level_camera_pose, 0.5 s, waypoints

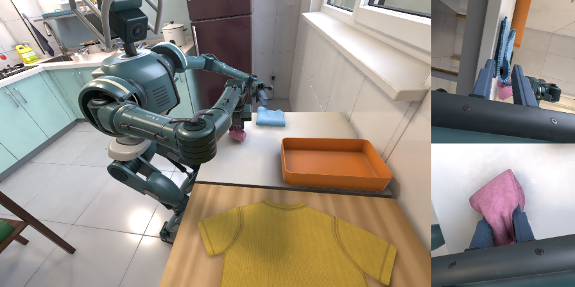R 38 469 672, 2 97 24, 100 1 -10, 25. L 202 479 920, 15 16 -97, -4 -98 -17, 26. Base. Camera 1269, -7 62 78, 99 12 0
R509617418502597524600501490025 L550620480515516403496402483026 B500500500

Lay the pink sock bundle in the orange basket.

R524600407519595526589495455018 L550620480515517403496402482026
